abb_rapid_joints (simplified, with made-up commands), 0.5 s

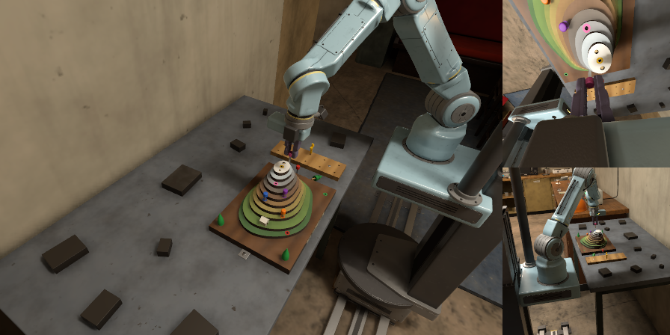R joints -35 39 30 92 -40 64 -31, 381 445 980, 1 1 -100, 100 -7 0, 11. Torso joints 520. Base. Camera 168 1048 1445, 37 -67 -64, -85 -52 5
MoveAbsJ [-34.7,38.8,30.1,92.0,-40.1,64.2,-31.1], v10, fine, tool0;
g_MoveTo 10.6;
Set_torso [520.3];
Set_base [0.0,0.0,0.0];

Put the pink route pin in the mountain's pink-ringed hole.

MoveAbsJ [-39.2,46.5,28.9,83.4,-42.7,65.1,-32.7], v150, fine, tool0;
g_MoveTo 0.0;
